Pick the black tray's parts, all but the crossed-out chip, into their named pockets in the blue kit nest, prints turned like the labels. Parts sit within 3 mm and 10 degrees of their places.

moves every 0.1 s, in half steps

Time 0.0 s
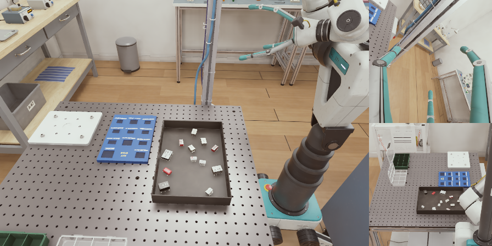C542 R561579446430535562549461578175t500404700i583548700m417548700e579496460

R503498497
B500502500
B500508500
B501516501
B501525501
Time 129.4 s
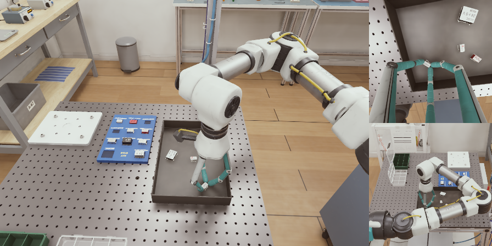C542 R518642344500600500564500576015t500474700i506504700m492504700e574576411

Rt500505499
hold
hold
R502492498
R502484498
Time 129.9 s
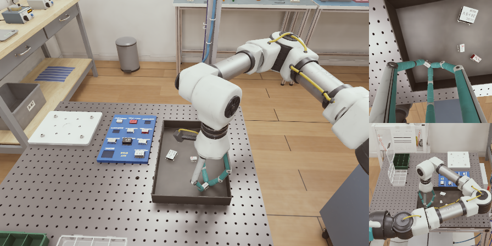C542 R518642344500600500564500576014t500475700i505504699m492504700e574576411

R500468502503502507500t500501500
R496454507506506511500t500502500
R484446527511514525500
R471448549515522536500t500504499
R454462574517532545500
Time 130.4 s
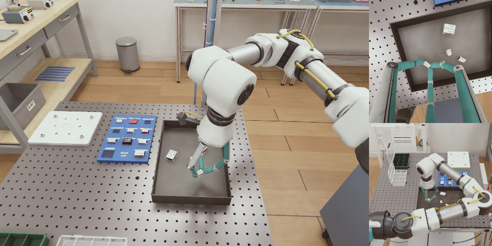C542 R513632350484599507571506570015t500474700i505504699m492504700e578574412

R440478591513538544500
R429490601505542536500
R424496606498544526500
R421496610492544517500
R419496610489542512500
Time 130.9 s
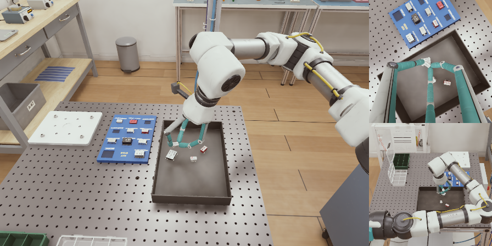C542 R496631374468593516587522544014t500475700i505504699m492504700e588577415

R419496610484542507500e498498500
R419496611484542501500e478492497
R417498611480544490500e447482489
R415504609476542477500e414480480
R419512599475538466500e388474468
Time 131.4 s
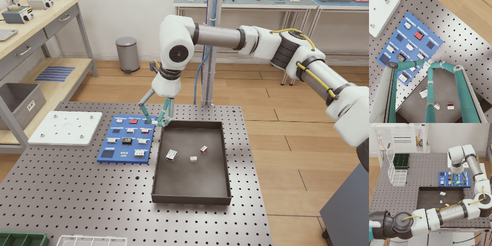C542 R478632398480598510598519511014t500475700i505504699m492504700e580575413

R433520584475532462500
R455522558482522470500
R475522531488514479500
R493520513
R500516502
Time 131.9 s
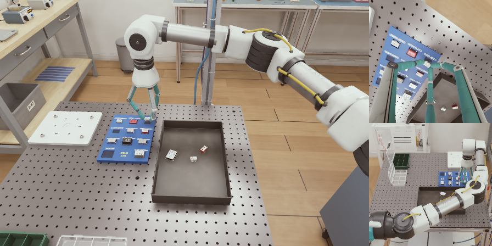C542 R471637408500600500600500496014t500475700i505504699m492504700e561572405

hold
hold
hold
hold
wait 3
R502500502500486500500
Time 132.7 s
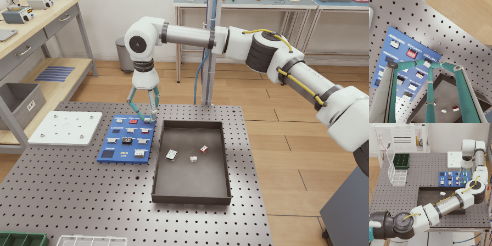C542 R471638408500600500600500497014t500475700i505504699m492504700e561573405

R501502504500472500500
R501506504500474500500
R502508500
R502508498
hold
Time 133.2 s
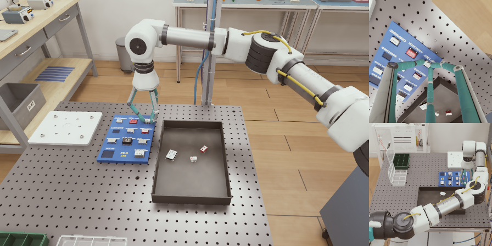C542 R471640409500600500600500510014t500475700i505504699m492504700e561574405

R503502497
Rt500501500
Rt500502499
Rt500503499m499500500
Rt500505499
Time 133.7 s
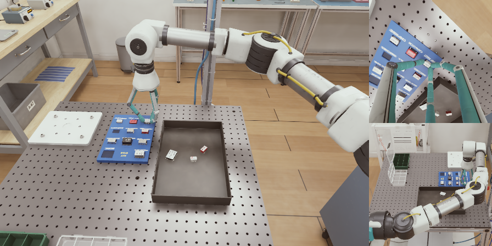C542 R471640409500600500600500510014t500474700i505504699m493504700e561574406

Rt500497500i502501500m498501500
Rt500497500m498501500
hold
Rt500497500i502501499m497502500
Rt500497500i502501500m497502501
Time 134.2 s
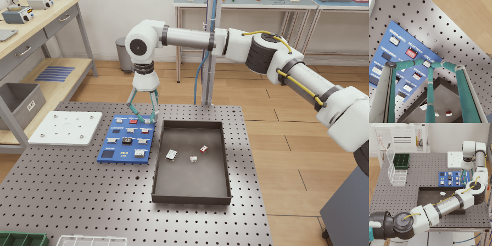C542 R471641409500600500600500510018t500471700i507505699m492504699e561574406

Rt500496500i503501500m496503501
Rt500496500i503502500m496503501
Rt500496500i503502500
hold
Rm497501501
Rm498500501
Rm499499501
Rm500498500
R500498498
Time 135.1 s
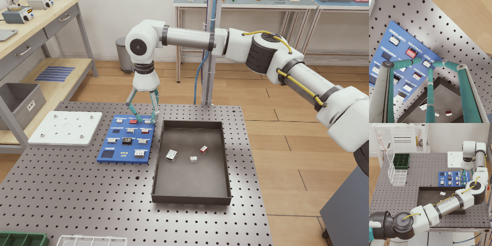C542 R471641409500600500600500509027t500465699i511508699m490505699e561574406

Rm500499500
R500496498
R502488498m500499501
R503480497
R508466493505498505500
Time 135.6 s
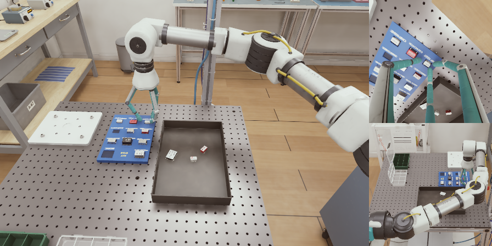C542 R471639409500600500600500509027t500465699i511508699m490504700e560573405

R517456487510494512500i500499501
R540456476519486525500
R563462462527478536500
R585476447531470537500
R600486435530462531500
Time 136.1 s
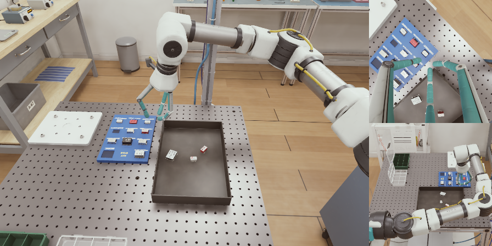C542 R480632403477596516595518525027t500465699i511507700m490504700e579575413

R603494428527458518500
R605500428523458507500
R605498430521458498500
R604500432516458491500
R602498434510458484500
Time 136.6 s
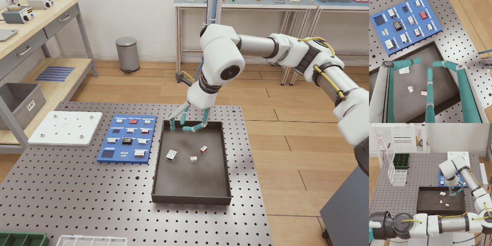C542 R502631389467592522581515557027t500465699i511507700m490504700e600582416

R597498437503460474500
R585496445493464464500
R569496455486468458500
R545496471483478464500
R526496483487488473500
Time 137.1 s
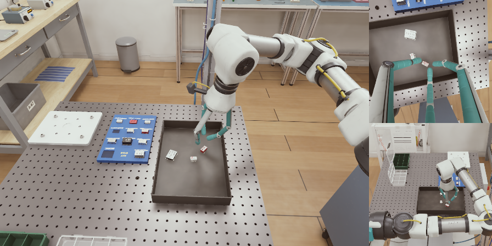C542 R519631379484598512567502574027t500465699i511507700m490504700e602582416

R512496490493494486500
R505496495497498493500
hold
hold
hold
hold
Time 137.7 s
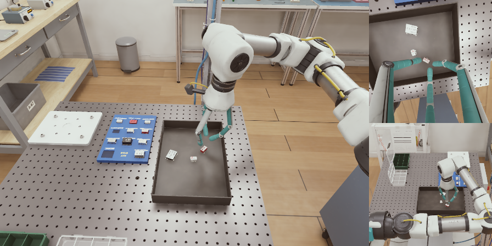C542 R520631378491599508565500576027t500465699i511507700m490504700e601582416

hold
R501506496
R501514496
R503526497
R503534497
R503540497
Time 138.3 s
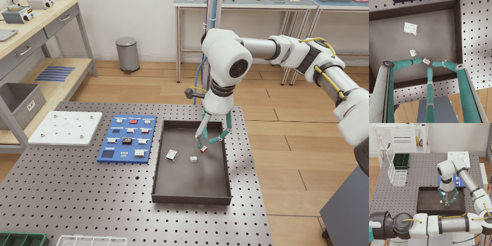C542 R520635378491599508566500576027t500465699i511507700m490504700e601582416

R503540497
R503530497
R502516498
hold
R500500498
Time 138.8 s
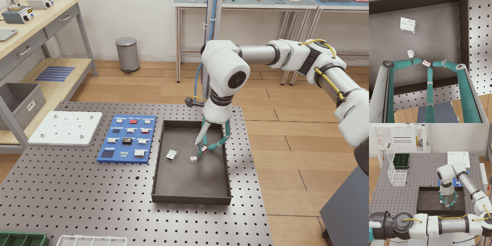C542 R520642378491599508565500576027t500465699i511507700m490504700e603583416

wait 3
Rt500503500i498499501m503500500
hold
Rt500503500i498498500m504499500
Rt500503500i497498499
Rt500503500i496498499
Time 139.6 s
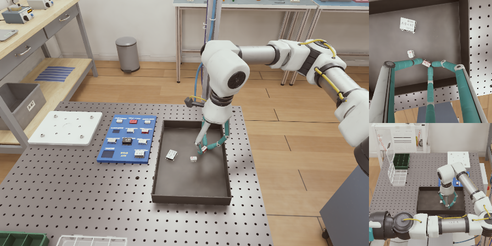C542 R520642378491599508565500576020t500468700i509505700m494503700e603583416

Rt500503500
Rt500503500i498499500
Rt500503500m501499499
Rt500503500
Rt500504500i499498499
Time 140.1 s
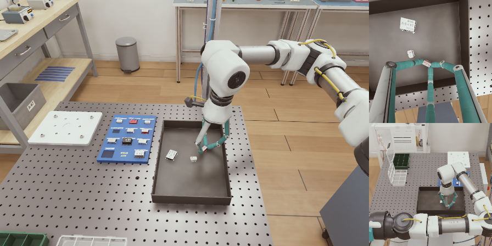C542 R520642378491599508565500576016t500471700i506504700m494504700e603583416

Rt500504499
Rt500505499i498497499
Ri498496499m502497499
hold
R503492497
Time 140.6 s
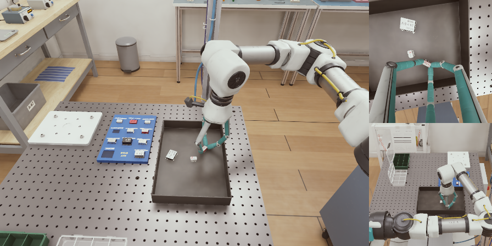C542 R520642378491599508565500576015t500472700i506504700m494504700e603583416

R503482497
R498466498501502504500
R488454499502506511500
R466446505506512522500
R443448510507520532500
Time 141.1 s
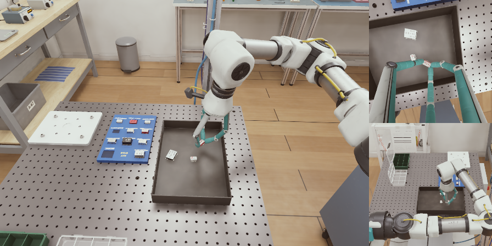C542 R518635378485598510568503573015t500472700i506504700m494504700e602582416

R415462517506530538500
R395478523504536538500
R380490527498540530500e446480497
R371496528493542521500
R369496527491542514500
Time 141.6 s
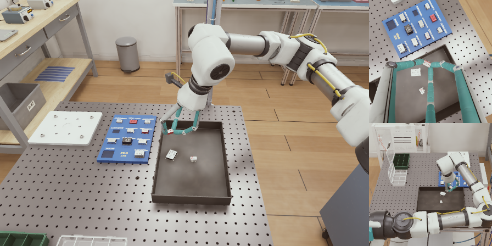C542 R490630385466592518584521550015t500472700i506504700m494504700e592579415

R369498527490542508500
R367496529487542503500
R367496529486542499500
R367498529486544489500e370452448
R371502530486542481500
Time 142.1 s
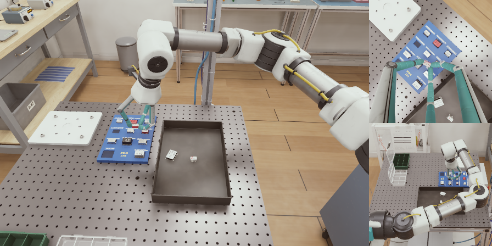C542 R461631391476595518596521518015t500472700i506504700m494504700e566574408

R386504527487538473500
R406512521488532471500
R430520514489524473500
R455524509492516480500
R477524503497508487500
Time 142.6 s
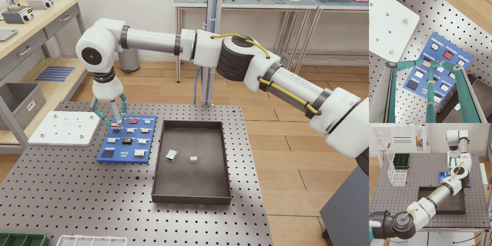C542 R445635395498599513600503498015t500472700i506504700m494504700e537569388

R494520501
R500512498
hold
hold
R503498497
hold
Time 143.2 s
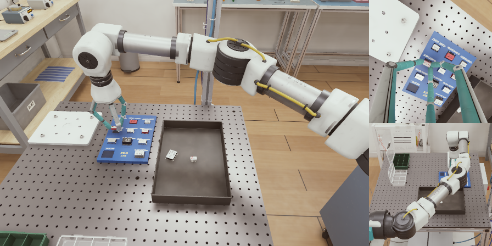C542 R444638395500599513600500496015t500472700i506504700m494504700e534570385

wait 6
R505496497
hold
hold
R502496498
hold
hold
R505498497
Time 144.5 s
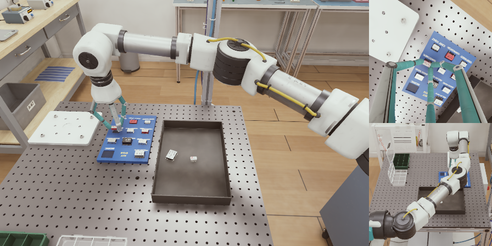C542 R444638396500599513600500496015t500472700i506504700m494504700e534570386

R505502497
R505506497500502500500
R502508498
R502508498
R502506498
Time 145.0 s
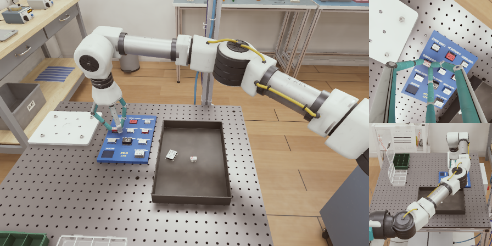C542 R444640396501599513600500496015t500472700i506504700m494504700e534571386

hold
hold
hold
Rt500497500i502501500m498501500
Rt500495501
Rt500495501
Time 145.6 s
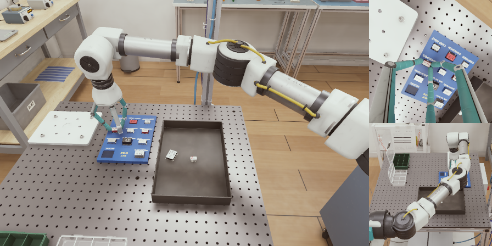C542 R444640396501599513600500496020t500469700i508504700m493505700e534571386

Rt500495501i502501500m498501500
Rt500497500i502501500m498501500
Ri502501500m498501500
Rt500498499i502501500m497501500
Rm498501500
R503498497t500497500
Rt500496500
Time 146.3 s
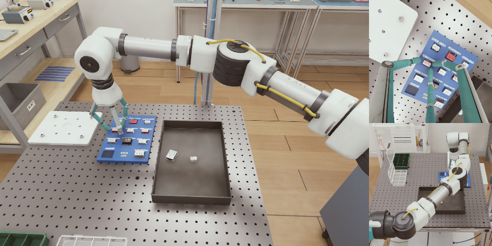C542 R444640396500599513600500496029t500462700i511506700m490506699e534571386

hold
Rt500497500
Rt500497500m498501501
R503496497m497501501
R503488497t500497500m496501501
R505478497
R509462496503496507500m499500500
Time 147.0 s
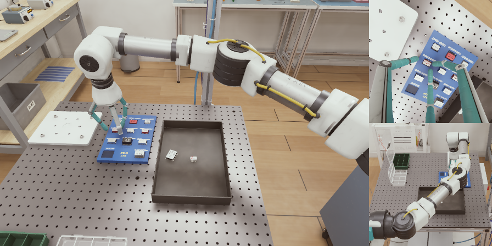C542 R445639395501599513600500496035t500456700i511506700m487507700e534571386

R518450494505490515500m501500500
R534450487509480526500i501500500m502500500
R552456478513470534500
R570468468517458536500
R588478460520446531500
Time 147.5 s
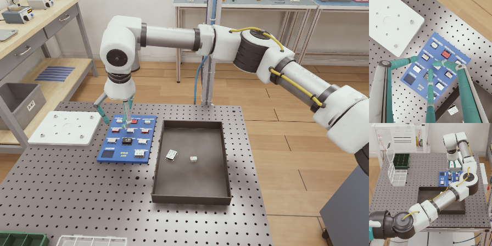C542 R450630393479596519597519513034t500456700i511506700m488507700e553569400

R602490452521436519500
R605496451519432506500
R605498451518432494500
R602498452517432487500e574514526
R600498452515432479500e559510521
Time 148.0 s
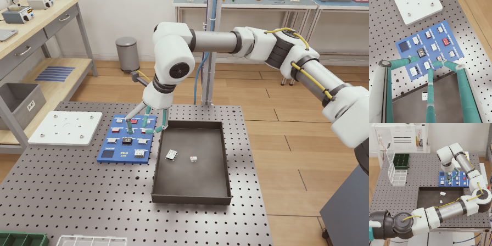C542 R472629383464592517577519561034t500456700i512506700m488507700e576573411

R598496453509432469500e538506512
R589500458499436457500e508500502
R573502464491442447500e477494495
R553504474487456446500e459490489
R532506482487472456500e459494489
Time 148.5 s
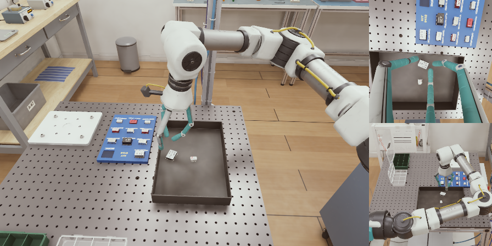C542 R491630374488599504544501590034t500456700i512506700m488507700e577573412

R514506491491486474500e471496492
R507504495
R505502497499498496500
hold
hold
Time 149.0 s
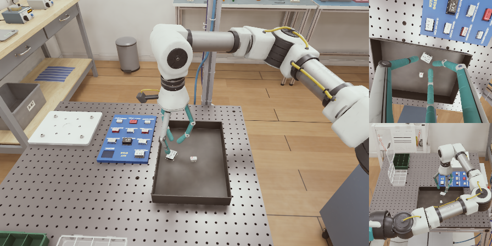C542 R494631373500600500538500592034t500456700i512506700m488507700e574572411

hold
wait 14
R501504496
R500512498
R500526498
R502534498
